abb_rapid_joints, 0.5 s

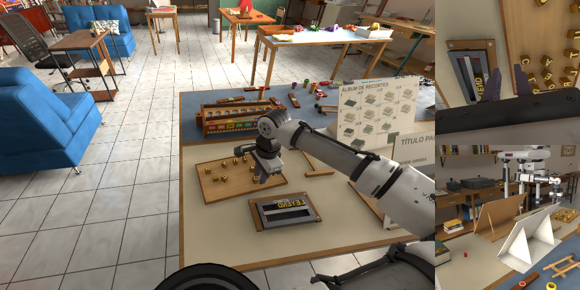R joints 90 99 -89 120 98 -86 108, 606 -207 97, 1 0 -100, 98 21 1, 24. Torso joints 605. Base. Head -8 43. Camera 252 -12 602, 72 -10 -69, -14 -99 0
MoveAbsJ [89.9,98.7,-89.5,120.0,97.6,-85.8,107.7], vmax, fine, tool0;
g_MoveTo 24.2;
Set_torso [605.1];
Set_base [0.0,0.0,0.0];
Set_head [-8.1,43.3];

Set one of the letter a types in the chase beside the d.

MoveAbsJ [69.9,97.7,-91.1,106.7,96.9,-86.4,99.2], vmax, fine, tool0;
Set_base [0.0,0.1,0.0];
